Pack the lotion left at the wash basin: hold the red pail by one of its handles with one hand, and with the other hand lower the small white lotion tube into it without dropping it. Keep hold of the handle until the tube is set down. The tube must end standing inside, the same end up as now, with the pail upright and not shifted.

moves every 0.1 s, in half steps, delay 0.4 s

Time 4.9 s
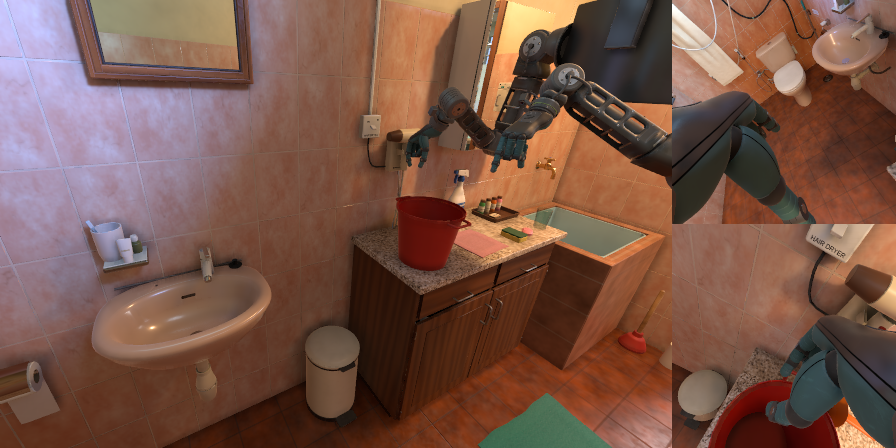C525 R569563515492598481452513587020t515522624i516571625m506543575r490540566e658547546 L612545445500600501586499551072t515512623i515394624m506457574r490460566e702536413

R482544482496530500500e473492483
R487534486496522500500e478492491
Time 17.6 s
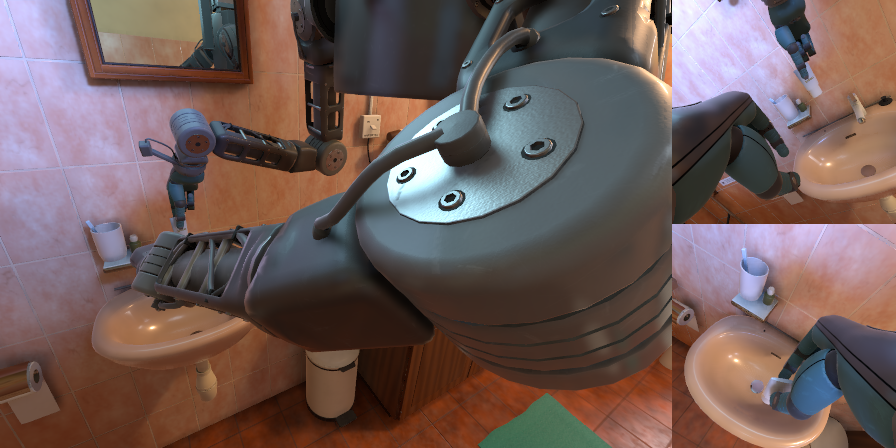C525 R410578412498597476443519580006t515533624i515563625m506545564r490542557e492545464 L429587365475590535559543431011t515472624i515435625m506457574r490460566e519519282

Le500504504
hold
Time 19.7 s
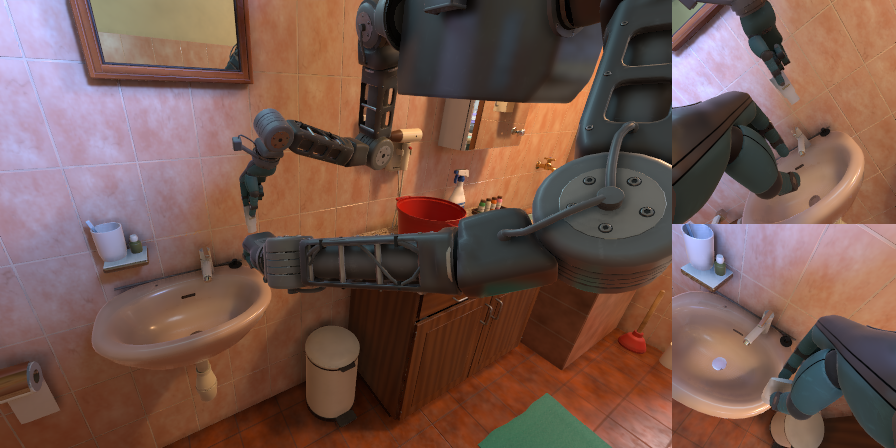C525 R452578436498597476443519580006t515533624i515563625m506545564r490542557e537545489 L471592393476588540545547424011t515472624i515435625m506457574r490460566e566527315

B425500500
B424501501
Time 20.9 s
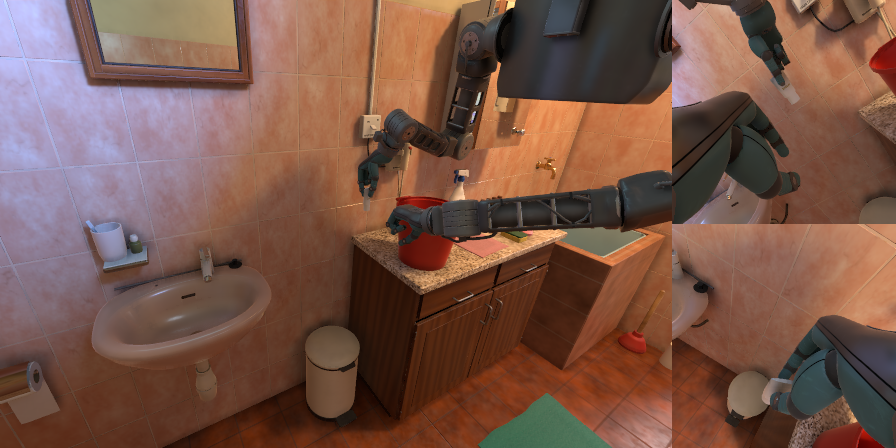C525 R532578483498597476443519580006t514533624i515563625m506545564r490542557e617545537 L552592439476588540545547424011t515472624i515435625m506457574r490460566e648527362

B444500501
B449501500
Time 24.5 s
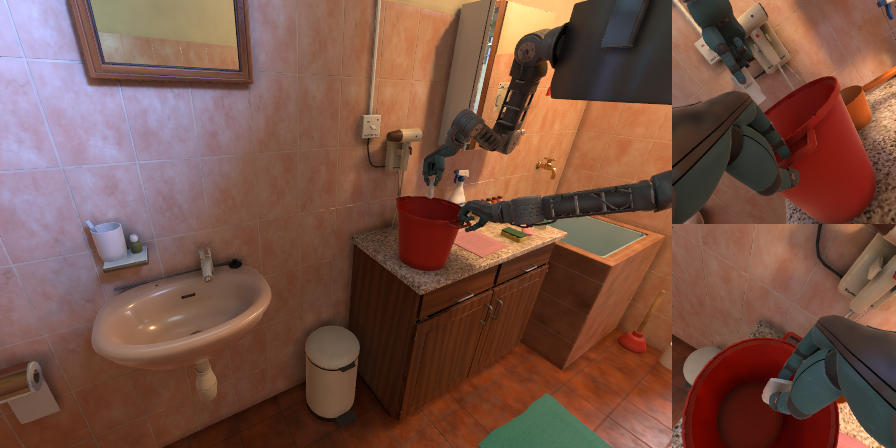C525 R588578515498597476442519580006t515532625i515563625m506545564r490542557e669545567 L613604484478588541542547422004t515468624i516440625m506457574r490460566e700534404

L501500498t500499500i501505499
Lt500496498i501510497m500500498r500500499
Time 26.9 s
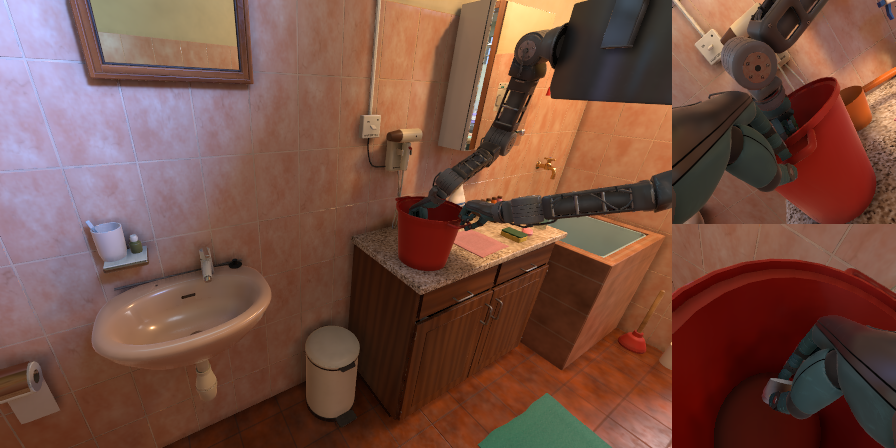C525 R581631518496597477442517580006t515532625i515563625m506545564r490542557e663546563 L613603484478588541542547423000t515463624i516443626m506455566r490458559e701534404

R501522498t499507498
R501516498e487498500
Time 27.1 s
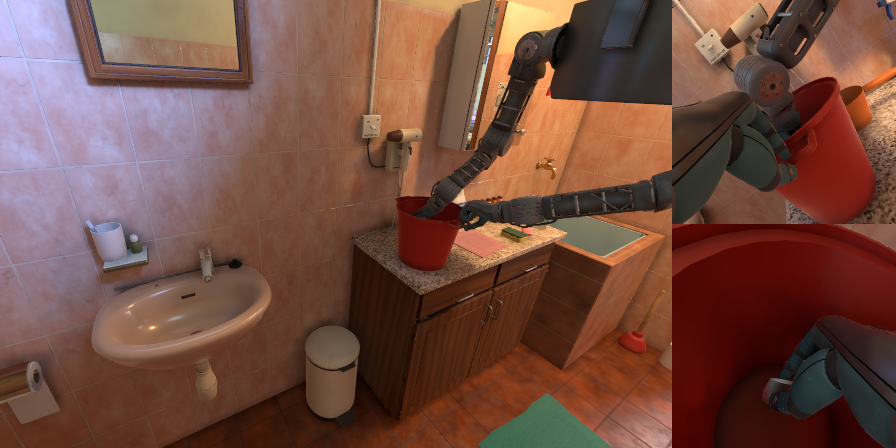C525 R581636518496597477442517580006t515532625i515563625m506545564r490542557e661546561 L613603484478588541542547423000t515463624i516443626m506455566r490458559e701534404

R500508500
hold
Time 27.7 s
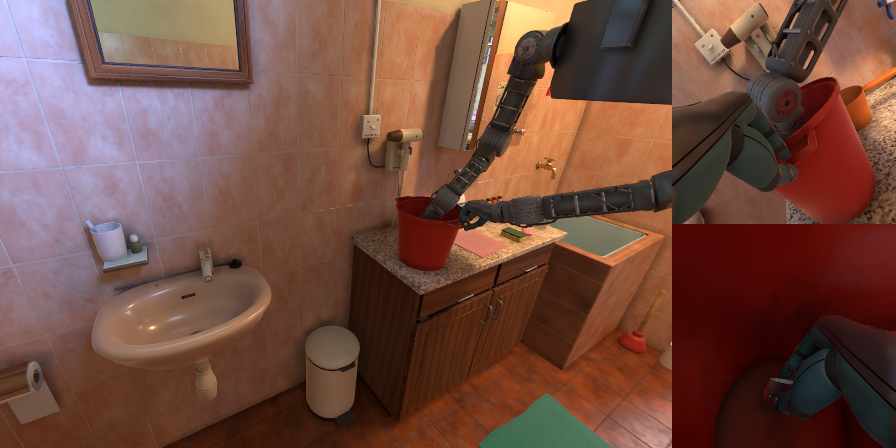C525 R581643518496597477442517580006t514533624i515563625m506545564r490542557e658546559 L613603484478588541542547423000t515463624i516443626m506455566r490458559e701534404

Rt500502500i500498500
Rt500499500i500501500
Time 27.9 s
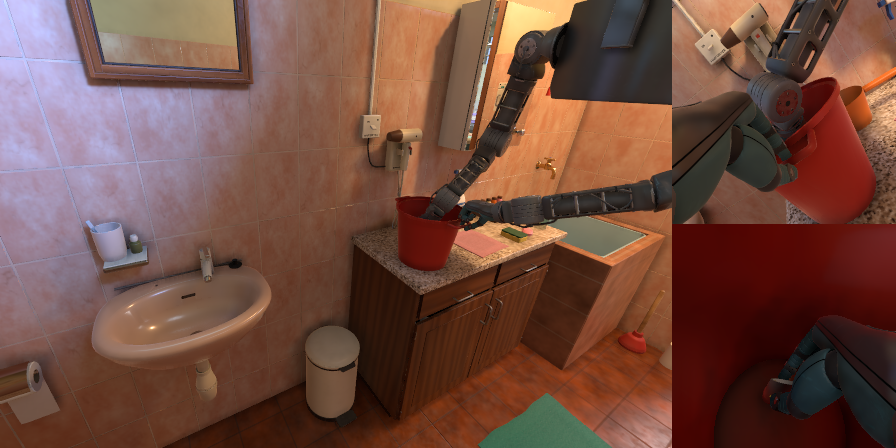C525 R581643518496597477442516580006t514532624i515562625m506545564r490542557e658546559 L613603484478588541542547423000t515463624i516443626m506455566r490458559e701534404

Rt500497500i500503500
Rt500495500i500505500
Rt501491500i500509500m500500502r500499504
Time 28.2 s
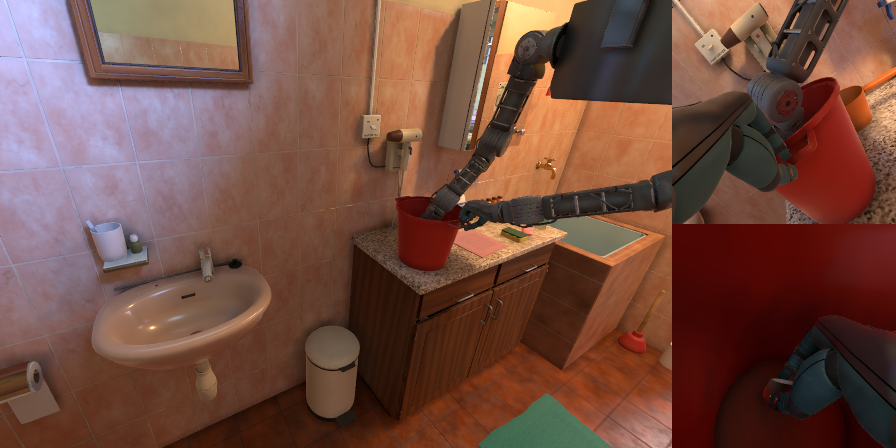C525 R581643518496597477442516580006t514532624i515562625m506545564r490542557e658546559 L613603484478588541542547423000t515463624i516443626m506455566r490458559e701534404

Rt501493500i500506500m500497505r500499505
Rm500499507r500499506
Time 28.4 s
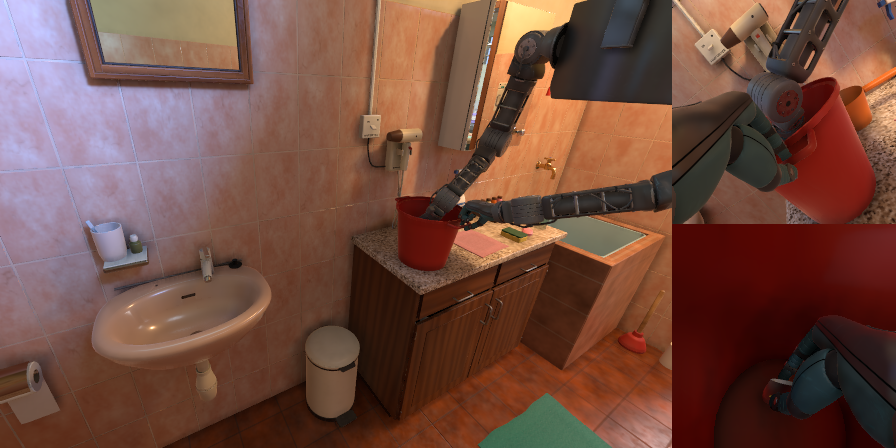C525 R581643518496597477442516580008t514531625i515563625m506545564r490542557e658546559 L613603484478588541542547423000t515463624i516443626m506455566r490458559e701534404

Rm500500506r500499505
Rm500501504
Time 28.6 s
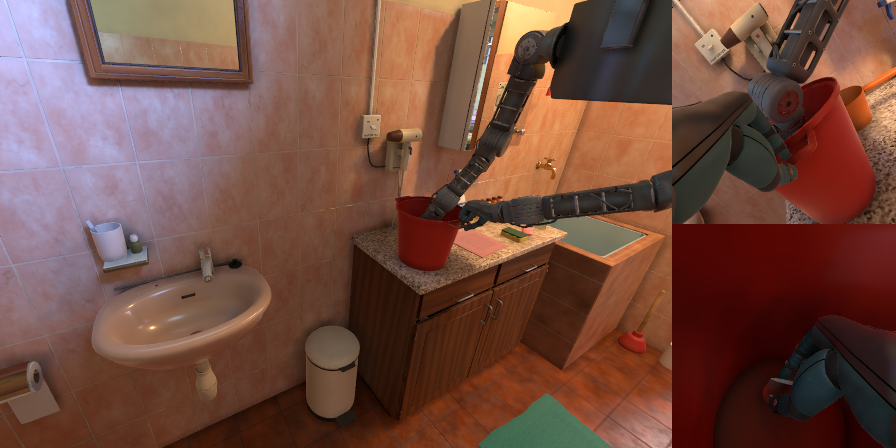C525 R581643518496597477442516580013t514528625i515567625m506545564r490542557e658546559 L613603484478588541542547423000t515463624i516443626m506455566r490458559e700534404

R500498500
R500488500m500500502r500500501
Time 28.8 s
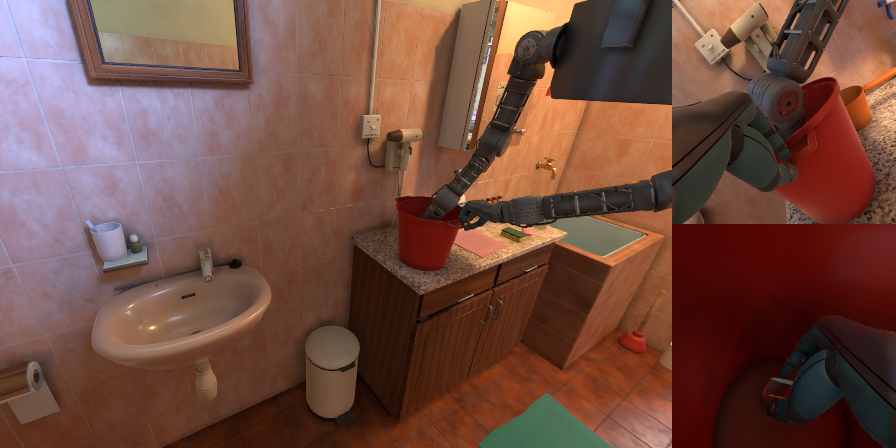C525 R581643518496597477442516580019t515523625i515571625m506544567r490541561e658546559 L613603484478588541542547423000t515463624i516443626m506455566r490458559e700534404

R500474500
R501458503
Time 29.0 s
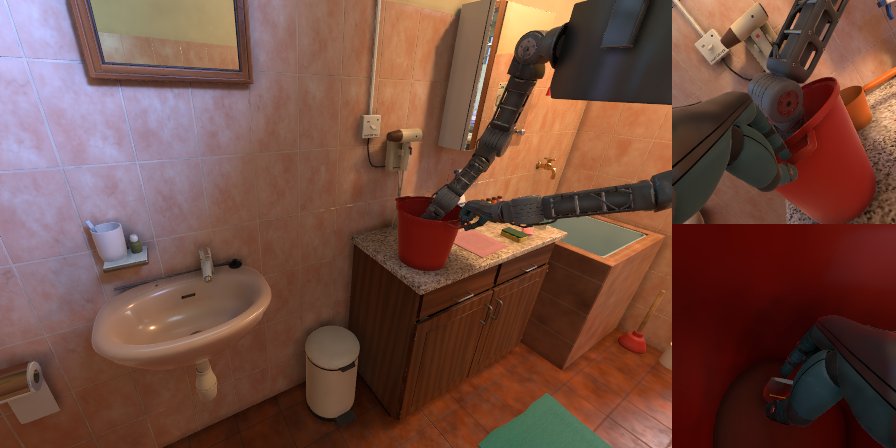C525 R581643518496597477442516580020t515522625i515571625m506543571r490541564e658546559 L613603484478588541542547423000t515463624i516443626m506455566r490458559e701534404

R499444502
R500428504
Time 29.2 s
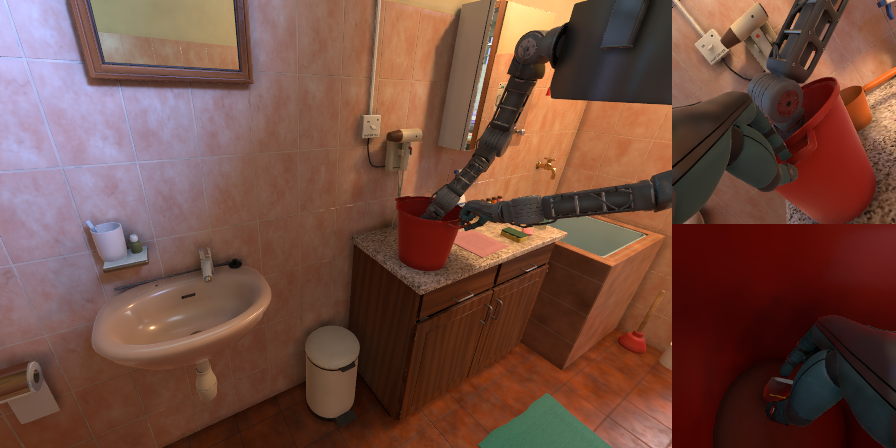C525 R581643518496597477442516580020t515522625i515572625m506543573r490540565e658546559 L613603484478588541542547423000t515463624i516443626m506455566r490458559e701534404

R501414503500502500500e512492533 Lt500495499i501506498
R504404502 Lt500498500i500502500
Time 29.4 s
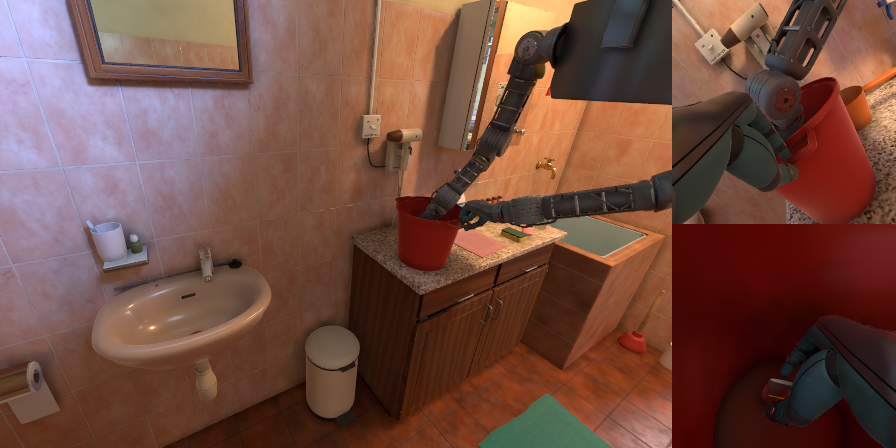C525 R581641517496597477442517580020t515522625i515572625m507543574r490540566e659546560 L613603484478588541542547423000t515463624i516443626m506455566r490458559e701534404

R504400500 Lt500501500i500499500
R509398500 L501500498t500503500i500497500
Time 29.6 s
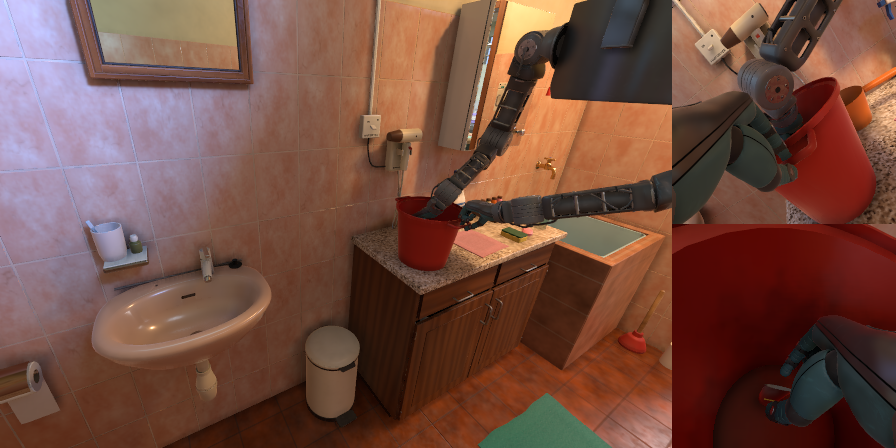C525 R581635518496597477442516580020t515522625i515572625m507543574r490540566e660546563 L613603484478588541542547423000t515463624i516443626m506455566r490458559e701534404

R512400502e508492524 Lt500506499i499496499
R514400503e503492524 Lt500507500i499493499m500501503r500501503
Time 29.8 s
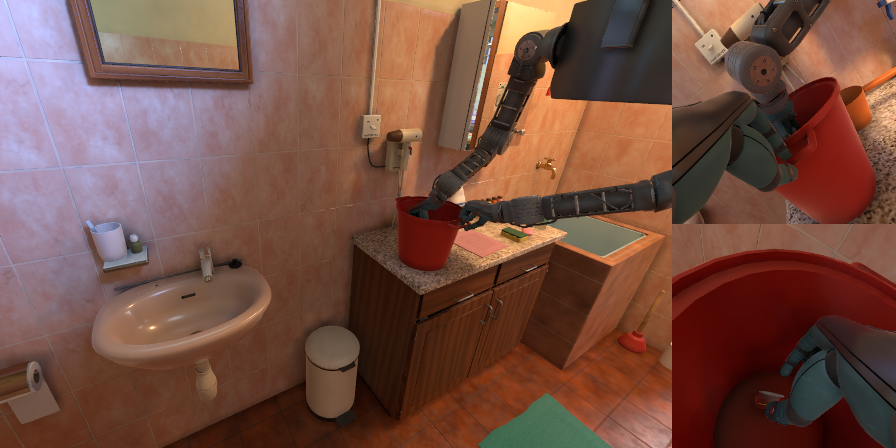C525 R581626518496597477442517580020t515522625i515572625m507543574r490540566e662545566 L613603484478588541542547423000t515463624i516443626m506455566r490458559e701534404

R517402502t500495500i499506500e502494517 L500496500i499493499m500501505r500501505
R518408500t500490500i499510500e503496511 L503484495i500497500m500499504r500501505e498488478
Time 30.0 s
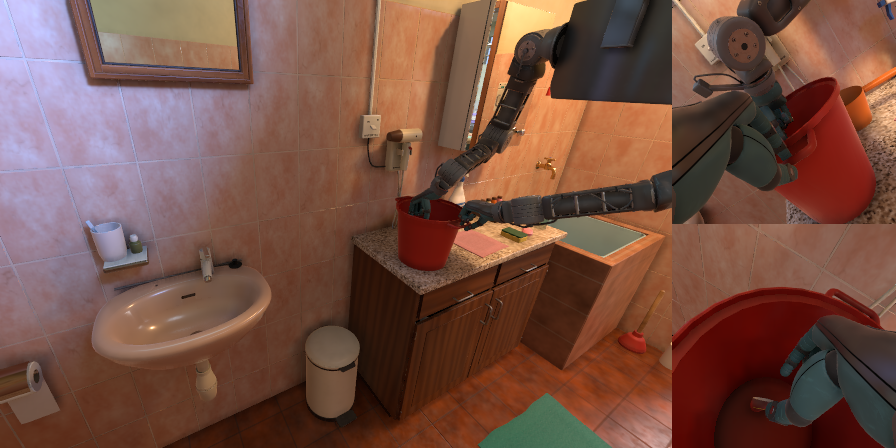C525 R582613517496597477442517580020t515522625i515572625m507543574r490540566e664544570 L613603484478588541542547423001t515464624i516441626m506455566r490458559e701534404

R516418499i500509500e501498507 L507470486m500500502r500500504
R514434498e498498504 L510454476m500500502
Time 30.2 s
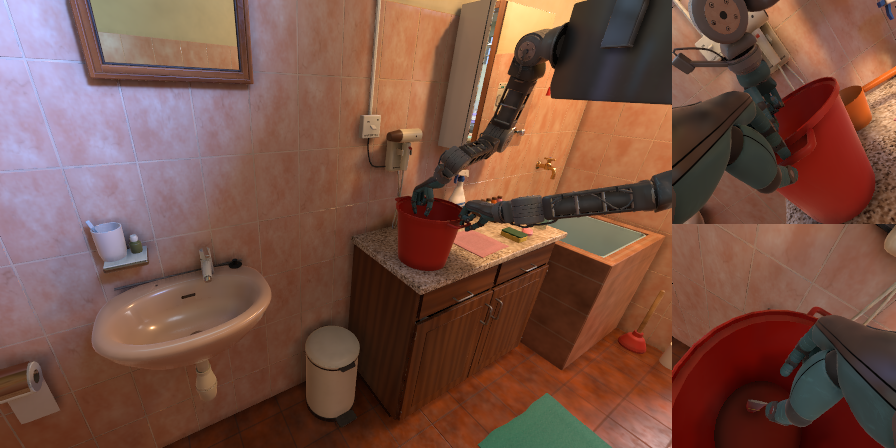C525 R583605517496597477442516580020t515522625i515572625m506543574r490540566e665544572 L613603484478588541542547422004t515467624i515439626m506455566r490458559e701534404

R512452499 L514442473t500506500i500495500
R507476499 L517434471t500512500i500490500m500500502r500500501
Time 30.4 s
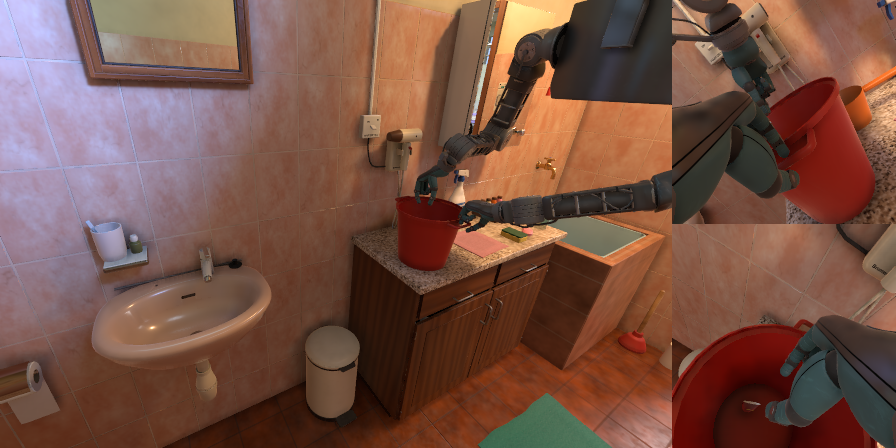C525 R585594517496597477442517580022t515521625i515573625m506543574r490540566e665543574 L613603484478588541542547422010t515471624i515434625m506456569r490459561e701534404

R501492498 L517432471i500491500m500500502
L514442473
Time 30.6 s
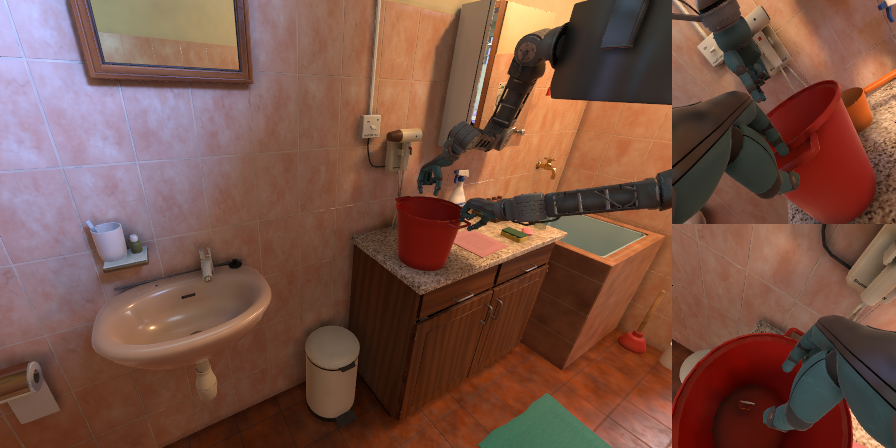C525 R587585517496597477442516580033t515514625i515580625m506543574r490540566e665542575 L613600483478588541542547422012t515471624i515433626m506455571r490460564e700532400

L510456480
L506478489
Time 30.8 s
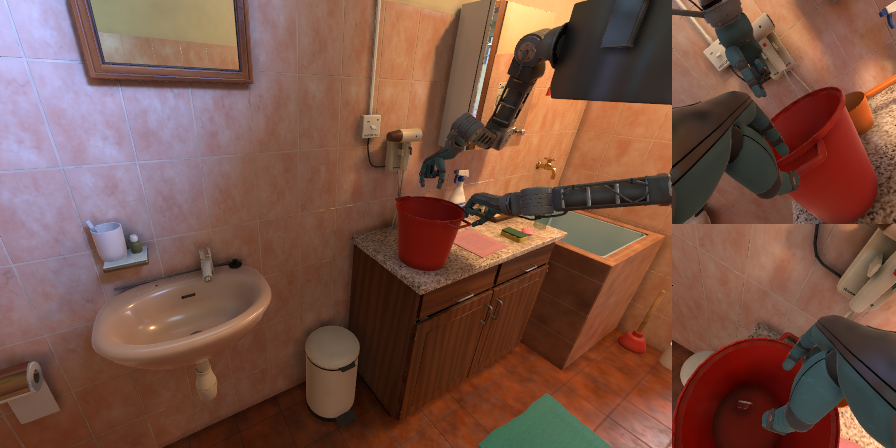C525 R588579517496597477442516580035t515512625i515582625m506543574r490540566e665542575 L615593479478588541542547422016t515475624i515431626m506456572r490459565e702526391

L502492496
hold
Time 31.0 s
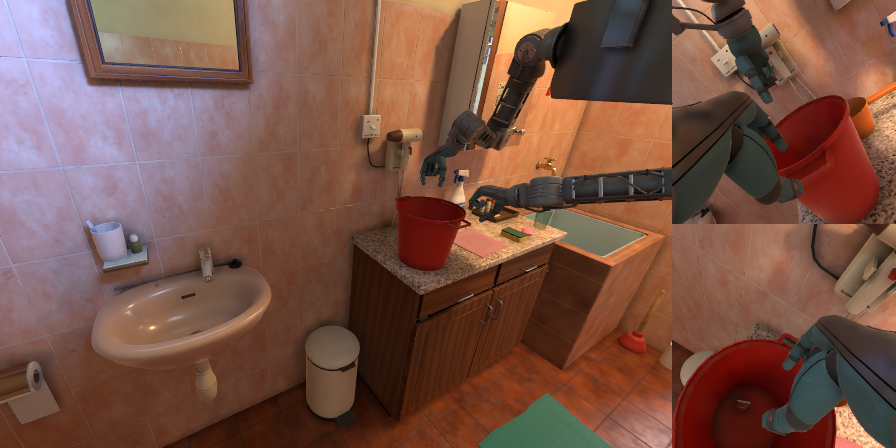C525 R588579517496597477442517580035t515512625i515582625m506543574r490540566e665542575 L617587477478588541542547422026t515481624i515425626m506456573r490460566e703524388

hold
hold
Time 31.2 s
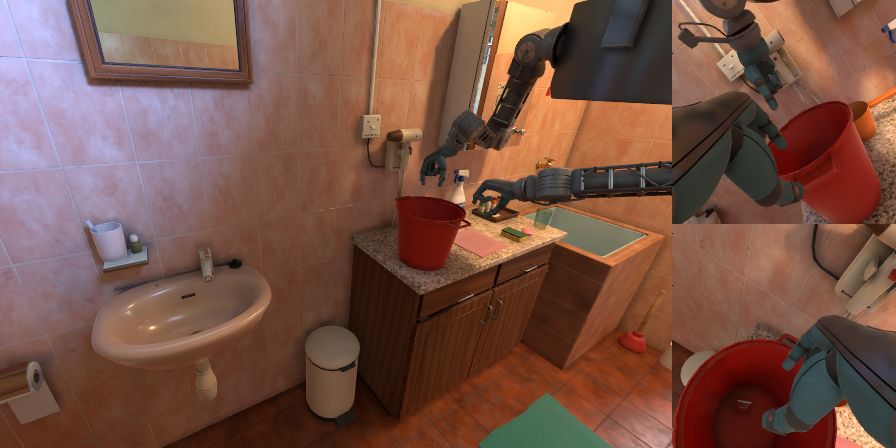C525 R588579517496597477442517580035t515512625i515582625m506543574r490540566e665542575 L618582474478588541542547422028t515483624i515424626m506456574r490460566e704521384

hold
hold
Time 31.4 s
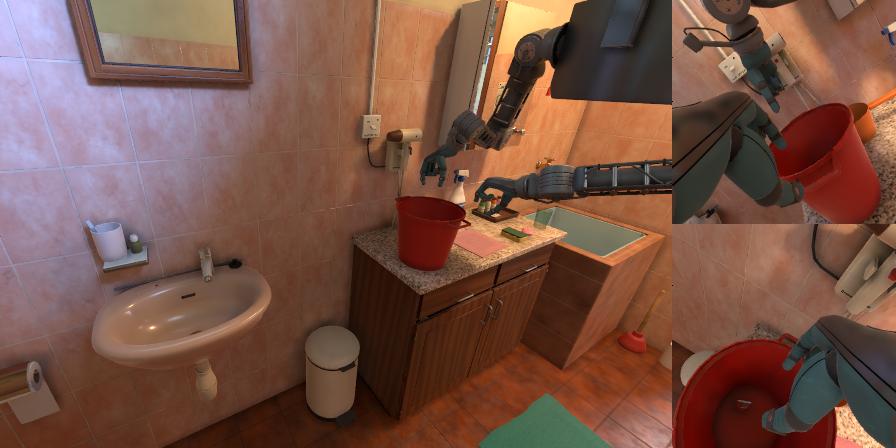C525 R588579517496597477442517580035t515512625i515582625m506543574r490540566e665542575 L618581474478588541542547422029t515483624i515424626m506456574r490460566e704521384

hold
hold
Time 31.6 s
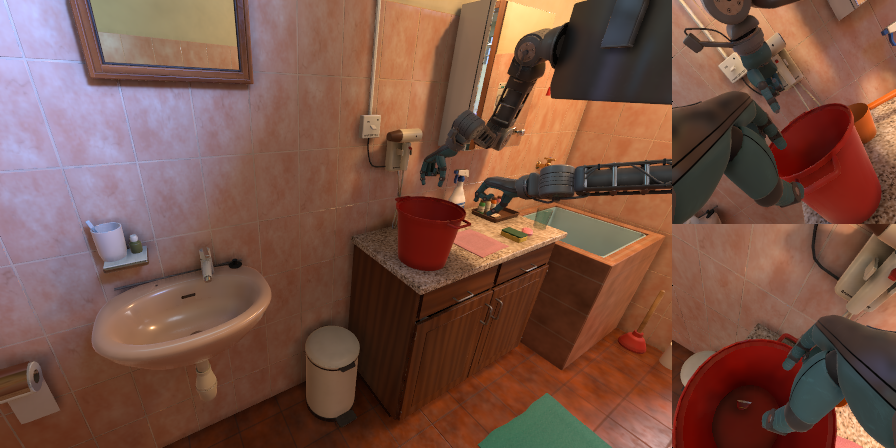C525 R588579517496597477442517580035t515512625i515582625m506543574r490540566e665542575 L618581474478588541542547422029t515483624i515424626m506456574r490460566e704521384

hold
hold
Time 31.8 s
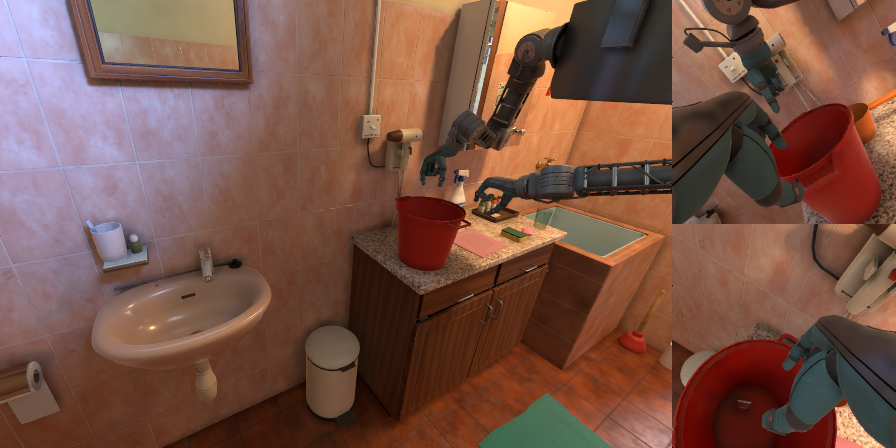C525 R588579517496597477442517580035t515512625i515582625m506543574r490540566e665542575 L618581474478588541542547422029t515483624i515424626m506456574r490460566e704521384

hold
hold
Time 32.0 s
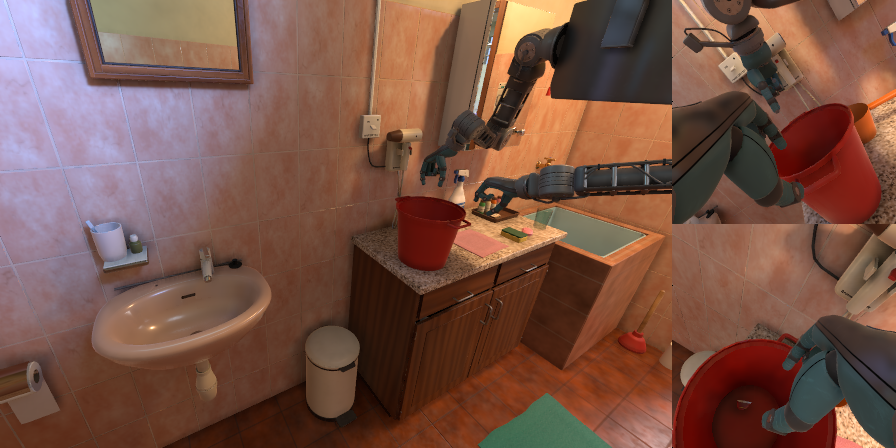C525 R588579517496597477442517580035t515512625i515582625m506543574r490540566e665542575 L618581474478588541542547422029t515483624i515424626m506456574r490460566e704521384

hold
hold
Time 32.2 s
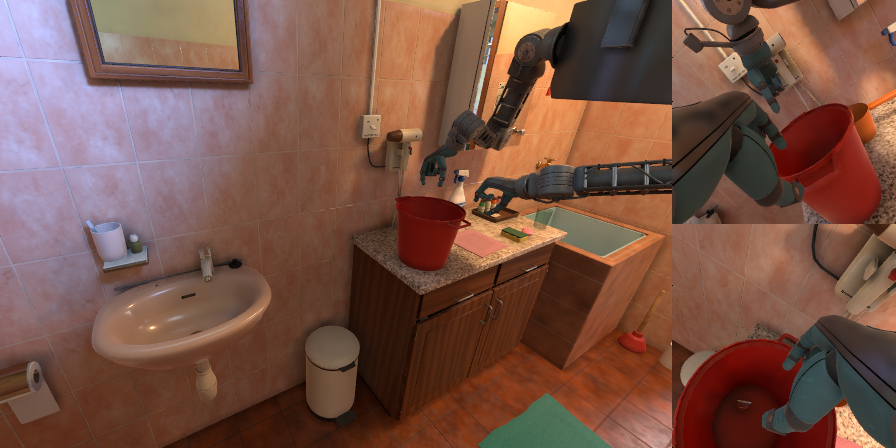C525 R588579517496597477442517580035t515512625i515582625m506543574r490540566e665542575 L618581474478588541542547422029t515483624i515424626m506456574r490460566e704521384

done
